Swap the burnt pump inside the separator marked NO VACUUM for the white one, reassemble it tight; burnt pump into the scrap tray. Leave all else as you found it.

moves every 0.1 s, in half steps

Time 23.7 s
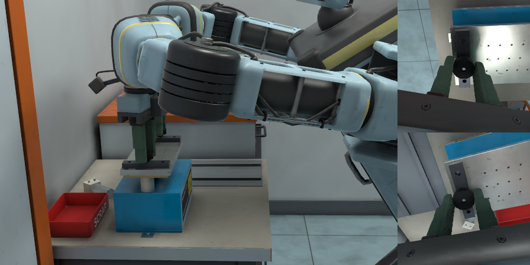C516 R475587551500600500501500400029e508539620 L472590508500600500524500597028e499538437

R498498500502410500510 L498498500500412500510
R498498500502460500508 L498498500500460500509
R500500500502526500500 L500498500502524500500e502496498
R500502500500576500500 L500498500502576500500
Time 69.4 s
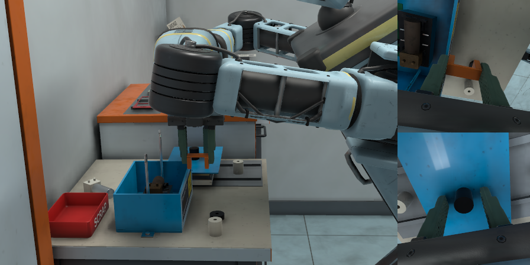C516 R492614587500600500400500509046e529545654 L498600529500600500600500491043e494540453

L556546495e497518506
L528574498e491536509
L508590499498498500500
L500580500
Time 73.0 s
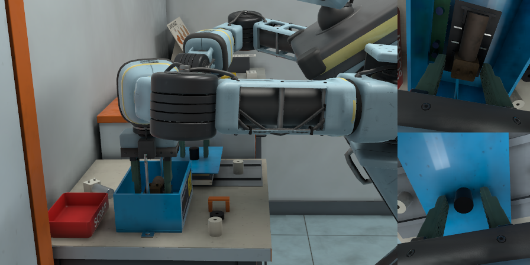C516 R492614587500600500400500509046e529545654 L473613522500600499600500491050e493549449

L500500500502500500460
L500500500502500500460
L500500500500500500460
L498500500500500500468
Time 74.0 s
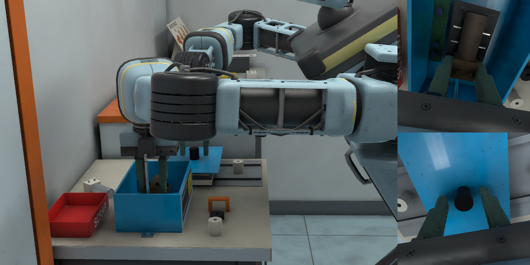C516 R492613587500600499400500509046e529545654 L473612522501600500600499491031e493549449

R498444500 L498452500
R494428499502498500500 L496438498
R477438490502490500500 L475446494
R458464482500480500504 L451468488
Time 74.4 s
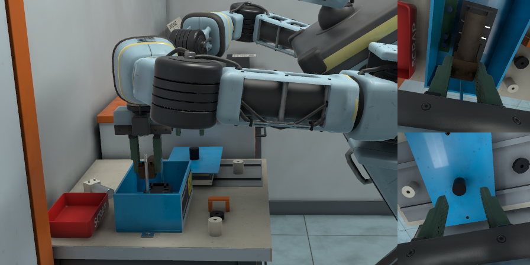C516 R489598586500600500400500504046e529540653 L469601522500600500600500491031e494545449

R437486473500472498500e462490459 L424486483e499494510
R423498469500466500500e453494446 L410496478e495498514
R417502465500464502500 L403498474500500502500e494504523
R416500463500464500500 L405500474e494506529
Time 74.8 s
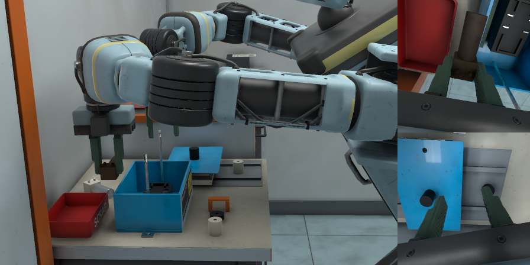C516 R472598579500600500402500478050e520539642 L450599516501600500600499491031e493545453

R416498463500464502500 L412502478
R417502465502464502500 L422508481
R417500465502464502500 L449514488
R416500463500462502500 L475520494
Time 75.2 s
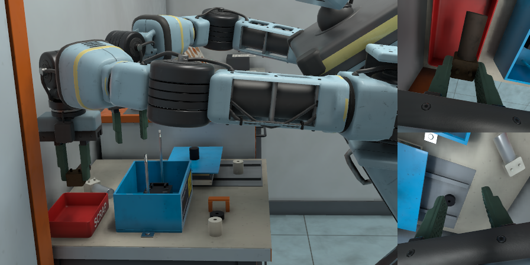C516 R454597570501600500412500453050e510541627 L436602513501600500600499491031e492547460

R416500463500462502500
R417500465500464502500 L498504500
R425504470500466502500
R440514475502472502500
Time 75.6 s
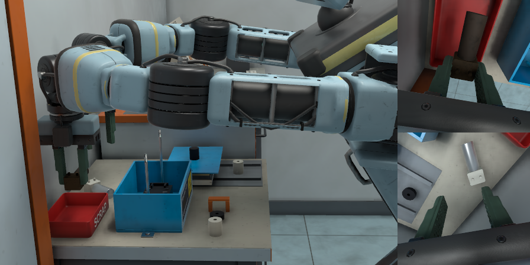C516 R438598563501600499428500431050e504545607 L435603513500600500600500491031e492548461

R460540483502482502500
R479562492
R492560501
R496540500
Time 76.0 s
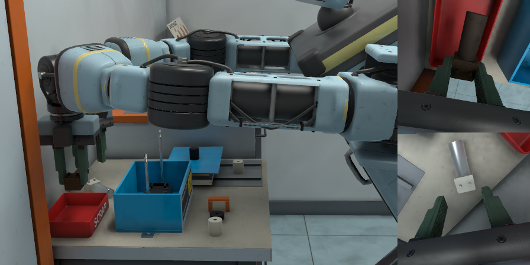C516 R434610562500600500431500427050e502552598 L435603513500600500600500491031e492548461

R500518500
R500506500500500500500
hold
hold
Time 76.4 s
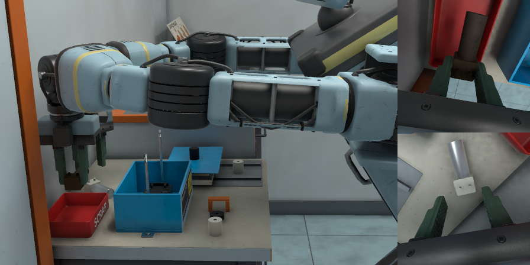C516 R434611562500600500431500427050e502553598 L435603513500600500600500491031e492548461

L500512500
L500528498
L498554496
L498572496
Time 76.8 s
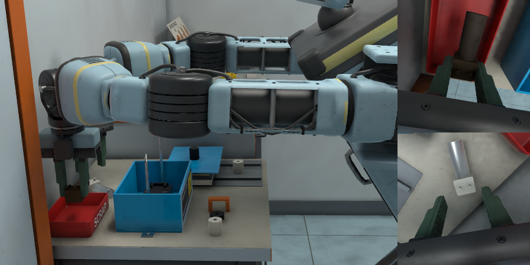C516 R434611562500600500431500427050e502553598 L435611512500600500600500491031e491552460

L498572496e500532498
L498556496e500522500
L500534498
L502520500
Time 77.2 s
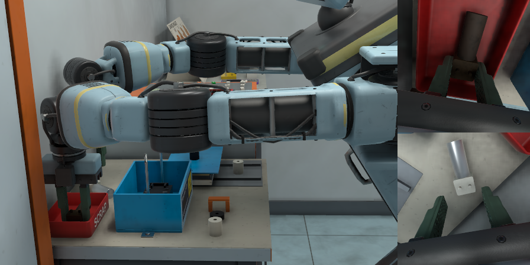C516 R434611562500600500431500427050e502553598 L435622512500600500600500491031e491558460

L500506500
L498502500500500500511
hold
hold
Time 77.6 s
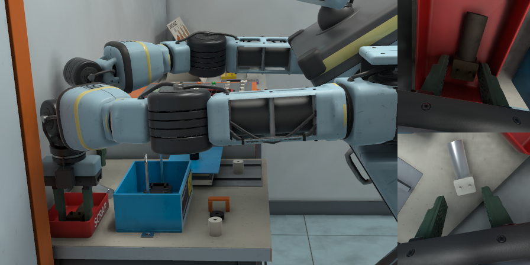C516 R434611562500600500431500427050e502553598 L435623512500600500600500491042e491558461

hold
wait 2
R502514496500498500500 L500486500
R501528494 L500470500
R502542496500498500500 L502444500
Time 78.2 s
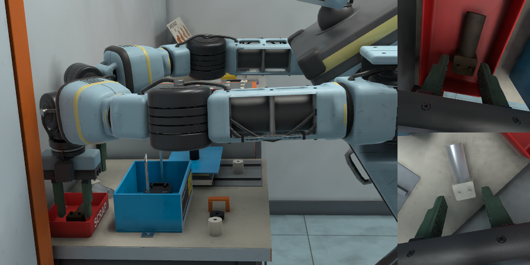C516 R434615561500600500432500427050e502555597 L435618512500600500600500491042e491557460

R500546498 L502422500
R500536498 L500404500e506452497
R500520500500500500460 L502398500e505442506
R500506500500500500460 L502396500
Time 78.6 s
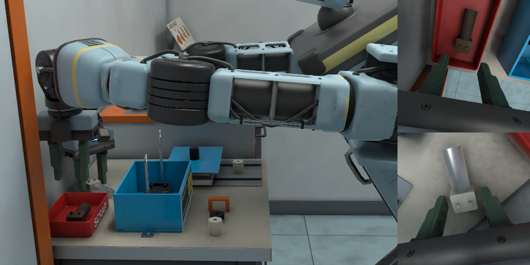C516 R434622561500600500432500427040e502559597 L435597511500600500600500491042e492547460

R500500500500500500460 L504400500
R500502500500500500467 L518418496
L535438491500502500518
L561468485
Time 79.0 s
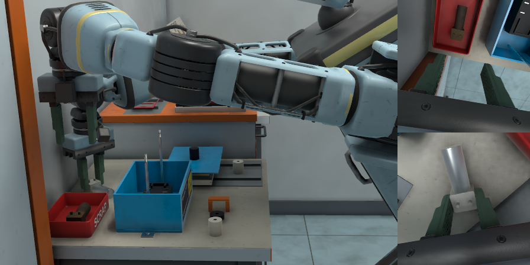C516 R434621561500600500432500427031e502559596 L440581510500600500600500490059e494538458

L582490479e517486420
L596500475e523488416
L600502475e523492424
L602502475500498498500e524498432
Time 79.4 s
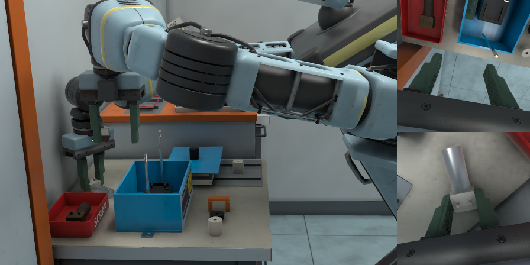C516 R434621561500600500432500427031e502559596 L461580505499600500600501490060e498535441

L602502475e526498435
L602502477e527498441
L602500477e528494449
L602502477e528494453
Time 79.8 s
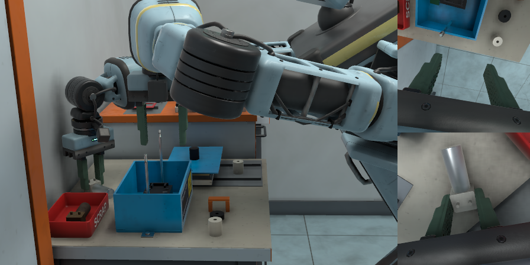C516 R434621561500600500432500427031e502559596 L484580500499600500600501491060e504534428

L602502475e527496460
L600502475e527494462
L596504477e525494466
L575524483
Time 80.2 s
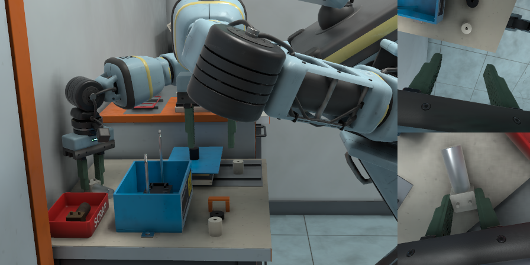C516 R434621561500600500432500427031e502559596 L505581495499600500600501491060e510533419

L547550490
L522572496
L506582499
L500566500e492530503
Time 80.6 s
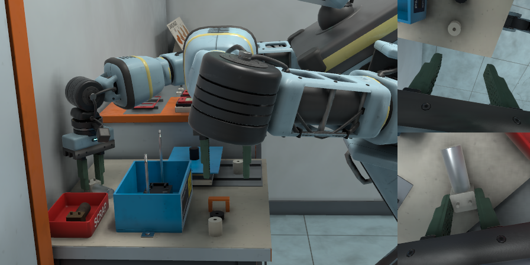C516 R434621561500600500432500427031e502559596 L509597494500600500600500491060e510540417

L500542500
L500518500
hold
hold
R500488500
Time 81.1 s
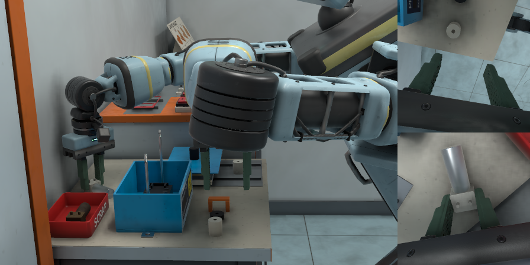C516 R434621561500600500432500427031e502559596 L510600494500600500600500491060e509542417

R500470500
R498438500 L500500500
R500414500
R506408495500506500500
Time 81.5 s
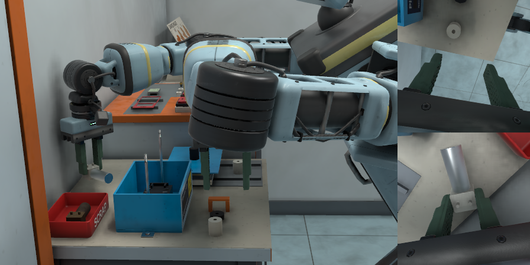C516 R434610561500600500432500426031e502552597 L509600494500600500600500491060e509542417

R509420491500514500500
R513450487500536500500
R519478482498562500500
R524494478498580500500e503482514
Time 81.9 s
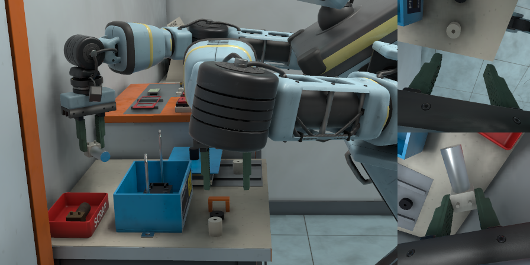C516 R437598558500600500415500448031e503546598 L509600494500600500600500491060e509542417

R530498473498590500500
R532500471498596500500
R532500471498596500500
R531500469500598500500
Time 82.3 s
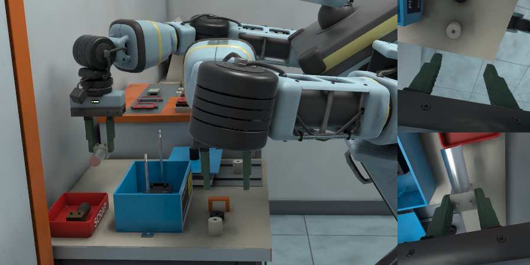C516 R443598552500600500401500515031e503543601 L509600494500600500600500491060e509542417

R533500469500598500500
R533500469498598500500
R534498471498600500500e504480500
R533500469498600500500e506478497
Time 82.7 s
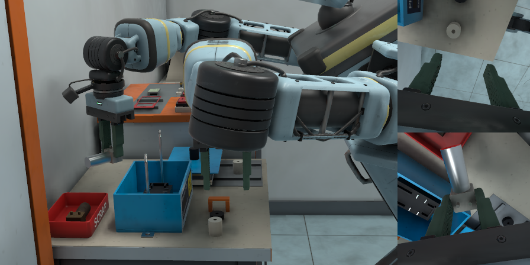C516 R450598545500600500437500578031e504540601 L509600494500600500600500491060e509542417

R533500469498600500500e503480494
R533500469500600500500
R533498469500600500500
R533500469498600502500
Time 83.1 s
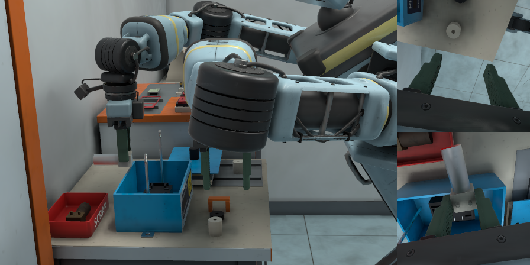C516 R458598538500600500507500600031e505535599 L509600494500600500600500491060e509543417

R531498469498600504500
R532500471500600504500
R532500471499600506500e508468479
R531500469499600506500e512464477
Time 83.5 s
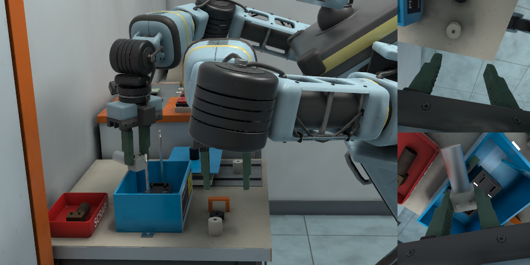C516 R465598531497600501573501568031e506530596 L509600494500600500600500491060e509542417

R532498471497600506500
R530502473497596508500
R522510478497580508500
R517520482497558506500
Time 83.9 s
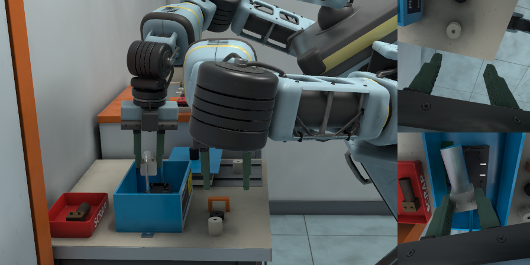C516 R471599526492600503600507506031e509524591 L509600494500600500600500491060e509542417

R509540491499532506500
R506554495501510506500
R502544500
R500524500
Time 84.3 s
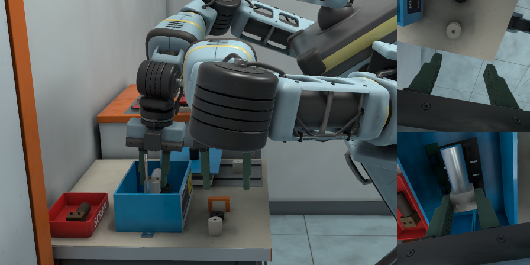C516 R472608524489599504599511492031e508526588 L509600494500600500600500491060e509542417

R505510493
R509504489
R507504491499500494500
R504504496497500488500
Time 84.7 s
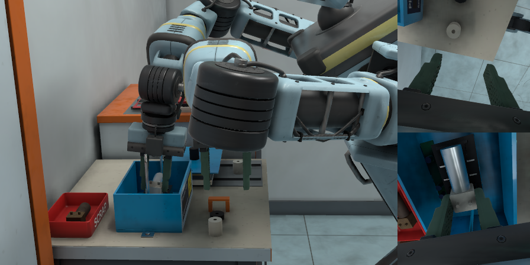C516 R473610523490599504599510491031e507527587 L509600494500600500600500491060e509542417

R502506498495500486500
R502508500493500487500
R500508502493500489500
R498508504
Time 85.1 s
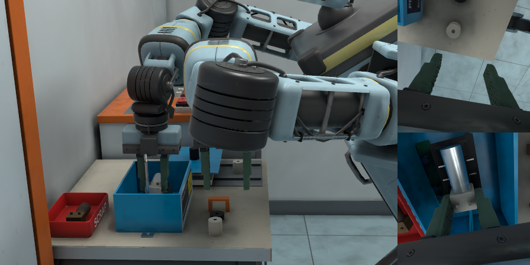C516 R473610523499600502600501491031e506530588 L509600494500600500600500491060e509542417

R498508504
hold
R498508504
hold
R498506504
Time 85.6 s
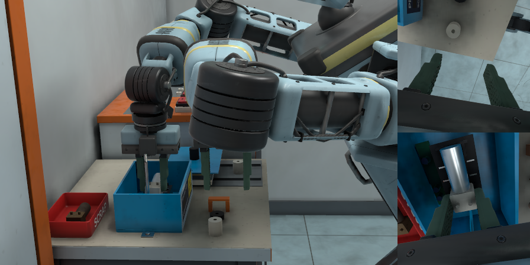C516 R473610523500600501600500491031e506531588 L510600494500600500600500491060e509542417

R498498502
R498492502
R500484502
R500482500 L500500500
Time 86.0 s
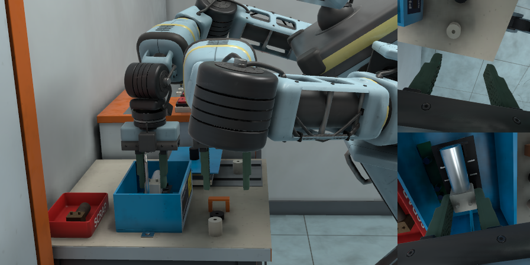C516 R473608524500600500600500491031e506530589 L509600494500600500600500491060e509542417

R500488500
hold
hold
R500500500500500502500
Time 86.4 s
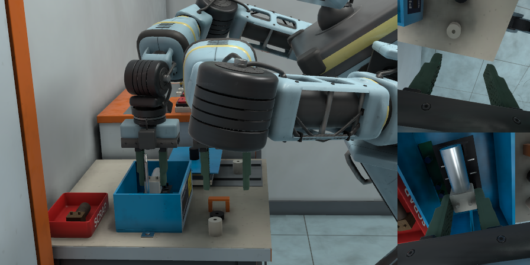C516 R473607524500600500600500491031e506529589 L509600494500600500600500491060e509542417

R498504504505500512500
R497508506508500521500
R498510504505500516500
R500510500
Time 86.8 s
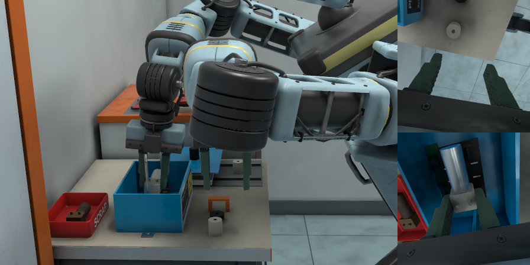C516 R472609525489599504599511491031e508526588 L509600494500600500600500491060e509542417

R505508493
R511504487
R509504489499500494500
R503504494497500490500
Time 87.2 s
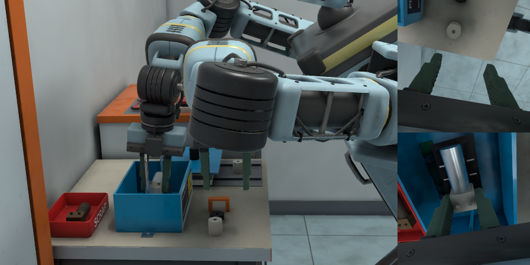C516 R473610523491600504599509491031e507527587 L509600494500600500600500491060e509542417

R504506498495500486500
R502506500495500484500
R500506504495500488500
R499504506497500494500
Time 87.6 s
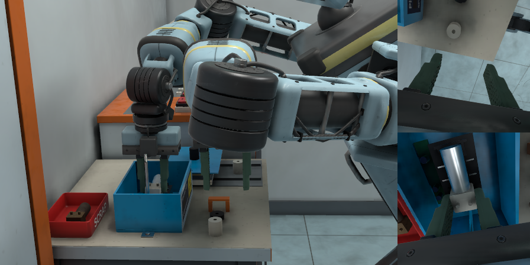C516 R473610523499600500600501491031e506531589 L509600494500600500600500491060e509542417

hold
hold
R500500500500500500500
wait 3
R498500504502500500519
